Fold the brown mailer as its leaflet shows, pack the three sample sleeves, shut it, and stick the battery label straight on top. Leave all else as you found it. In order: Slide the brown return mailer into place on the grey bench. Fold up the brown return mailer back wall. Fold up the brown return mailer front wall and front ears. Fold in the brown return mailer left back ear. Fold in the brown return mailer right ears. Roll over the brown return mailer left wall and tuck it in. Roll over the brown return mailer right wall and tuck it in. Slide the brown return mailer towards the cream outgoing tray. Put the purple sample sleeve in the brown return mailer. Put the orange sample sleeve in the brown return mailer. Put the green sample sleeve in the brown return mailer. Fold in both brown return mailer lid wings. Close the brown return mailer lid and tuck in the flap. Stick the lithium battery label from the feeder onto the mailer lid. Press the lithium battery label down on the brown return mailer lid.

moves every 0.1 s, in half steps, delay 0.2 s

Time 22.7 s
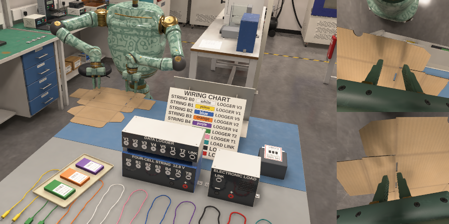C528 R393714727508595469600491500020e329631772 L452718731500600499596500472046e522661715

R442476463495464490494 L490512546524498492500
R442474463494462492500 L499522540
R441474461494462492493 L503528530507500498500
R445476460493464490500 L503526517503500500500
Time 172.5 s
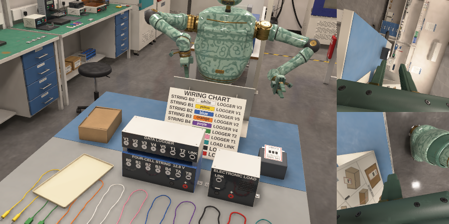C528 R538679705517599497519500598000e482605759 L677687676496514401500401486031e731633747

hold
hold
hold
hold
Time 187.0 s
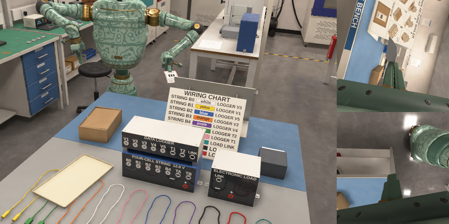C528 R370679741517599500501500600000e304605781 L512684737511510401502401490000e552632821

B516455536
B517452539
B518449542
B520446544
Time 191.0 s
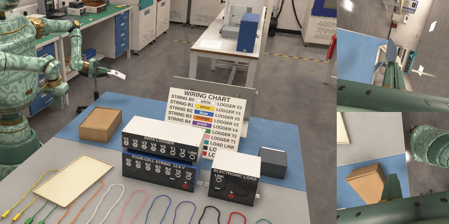C528 R384679589504598517403500524000e328605536 L420684726599510488510401499000e349632786

hold
hold
hold
hold
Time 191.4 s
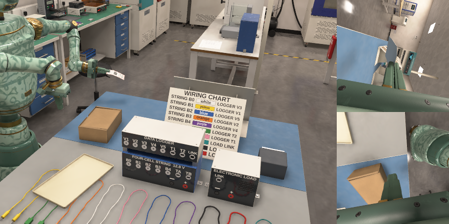C528 R385679588504598517403500523000e330605534 L420684725599510489510401499000e348632784

hold
R516502501499500499500 L496500458500502500500
R533504503 L494502415500506500500
R540506501497498497500 L495504397500506500500
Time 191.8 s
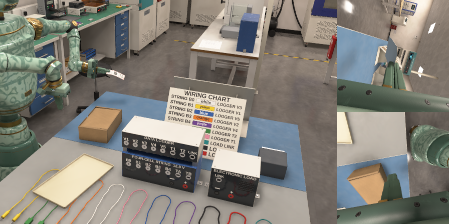C528 R387680588505599516403501523000e330605535 L419684720599510488510401499000e350633783

R541508500 L495504397500506500500e567540442
R538506503497498497500 L492502397500506500500e564542434
R538506503496500496500 L492502397500508500500e557540433
R540504501497500494500 L492504397500508500500
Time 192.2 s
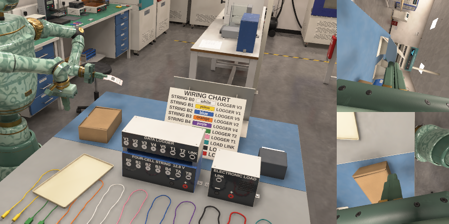C528 R395681588505599515402502522000e336606539 L418685701598510484510401499000e364642771

R540504501498498496500 L492502397500506500500
R538506503497498497500 L492504397500506500500e538542421
R538506503496500496500 L493504398500508500500e535536418
R538506503 L493502398500508500500e529534418
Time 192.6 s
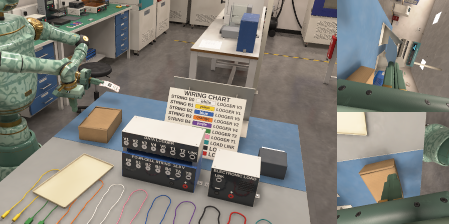C528 R403682589507599513402505521000e341608543 L417686679597511480510401498000e373652755

R540506501498498496500 L492502400500506500500e522534417
R540504501497498494500 L491502398500506500500e519528414
R538504503 L491502398500508500500e515522413
R538506503497500497500 L492502400500508500500e511518415
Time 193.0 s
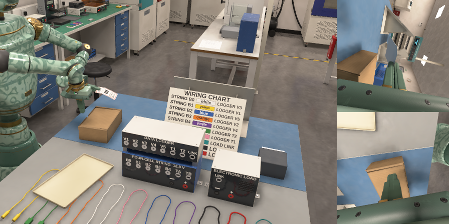C528 R412684589510599511402507520000e346610548 L416687657596510475510401498000e379659737

R540506501496500496500 L493504398500508500500e507514413
R538506500496498496500 L492504397500508500500e504510411
R537504501 L492502397500508500500e500506412
R538504503497498497500 L492502397500508500500e495502411
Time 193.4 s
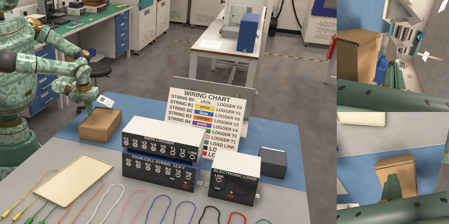C528 R420685589511599508402510519000e351612554 L415688635595510470510401497000e380662718

R538504503497500494500 L492502405500506500500e494498418
R523502502 L495502444e495496449
R507500501499500499500 L496500480501504501500e499496486
hold
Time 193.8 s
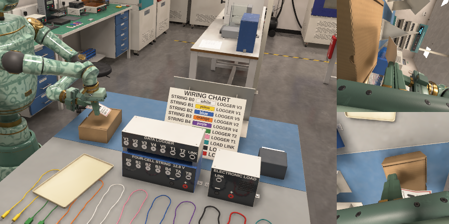C528 R427687590513599507402512518000e355615560 L414689616594510467509400497000e379663702

hold
hold
hold
R507512531 L508520500
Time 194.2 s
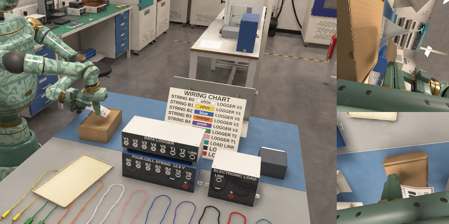C528 R428686590513599507402512518000e355615560 L414689616593511466510401496000e379662702

R515524563 L515542498500502500500
R520536579 L511546500
R518538571 L503538500
R514546565 L497532500500500503500
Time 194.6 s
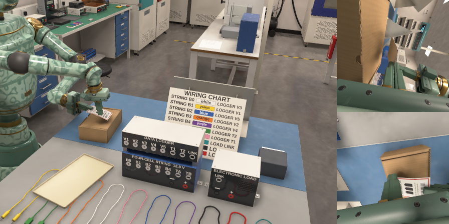C528 R430691600513599506402511518000e359619568 L416695616593511465510401496000e378664701

R512552555e516534556 L494526500e497504494
R507554534e510532539 L496516502e498500496
R502548513e502526521 L499506501501500501500
R499536501e497520509
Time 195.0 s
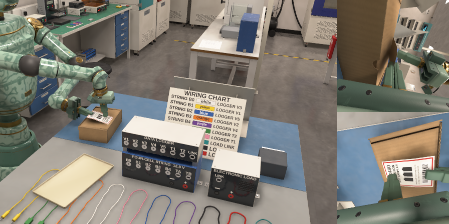C528 R433702611513599506402511518000e362626580 L415701616593512465511401496000e377665700

R499524499
hold
R499518499 L497498500500500500513
hold
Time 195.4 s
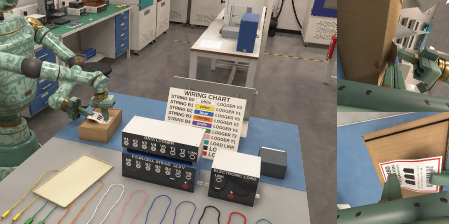C528 R433705611514599506402512518000e362628581 L415701616593512465512401496000e377665700

hold
hold
L499500501
L481494518
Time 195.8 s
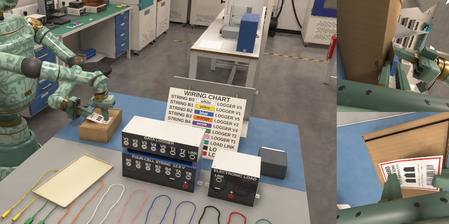C528 R433705611514599506402512518000e363628581 L415701616593512465512401496013e377665700

R494512500501500501510 L462488535500500500507
R480490504502498504509 L462480550
R459470506500498508514 L475474559499500499511
R445466506502500513500 L491468568e514486567
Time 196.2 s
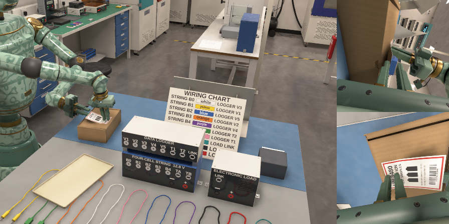C528 R431705612512599507402511518008e362627579 L409699623593513465512401495020e376668707

R437482509503500517504 L500462576500500500508e517474573
R451514509503498514500 L506460579e516470577
R470536505 L509460579500498497509e509470579
R486538501502500504500 L509462579500498497500e506468579
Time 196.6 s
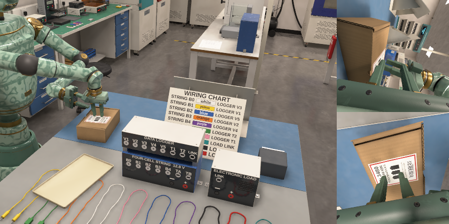C528 R421702613504600508402502517028e361623573 L408691638593513465512401496036e379663722

R494524500 L507464575e503464576
R496520499 L505478548500500500500
R497514497 L505492518
R495486493 L503500500
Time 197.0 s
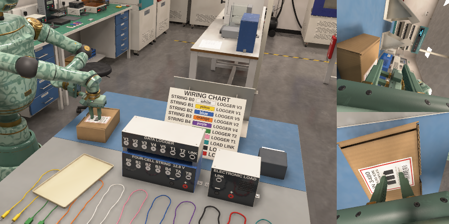C528 R419706614503600509402502517028e361625573 L409684652593512465511401496045e380657737

R492456485500500503504
R489434471
R481434458501500501507
R478444444
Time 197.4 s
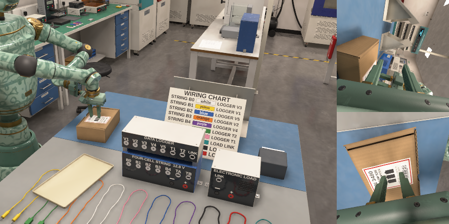C528 R418698610502600509402501517032e359620569 L409685652593512465511401496045e380657737

R478450439499500501505e471460449
R475452433e470462450
R472452430499500501504e463468446
R472454427e461474448
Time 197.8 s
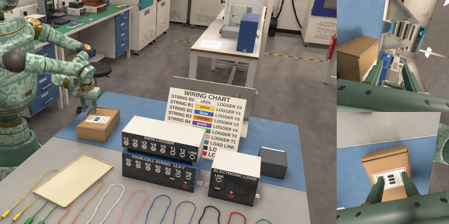C528 R414687598502600508402501517041e353612557 L409685652593512465511401496045e380657737

R476460432e461480453
R484474458e476488473
R494488486e491492492
hold
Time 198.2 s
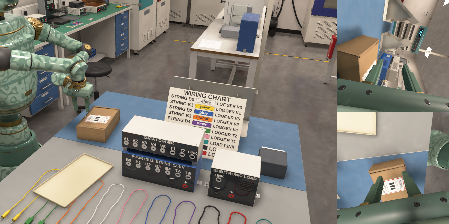C528 R409679585502600509402501517045e346607548 L409684652593512465511401496045e380657737

R500498500
R503504503500500500485
R528522523497500497500
R554544548493498493485
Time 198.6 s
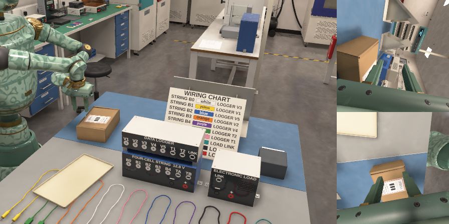C528 R409680585502600508402500517030e346607548 L409685652593512465511401496045e380657737

R567554560490498490500
R567556560490500490486
R561556554491500492500
R556558549493500490500
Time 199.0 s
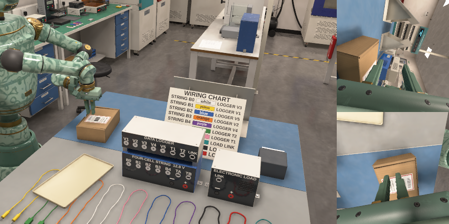C528 R422690596506600502402505517000e356615563 L409685652593512465512401496045e380657737

R541562538
R526564524497500494500e516546553
R513550512e507532534
R504532504e502520515
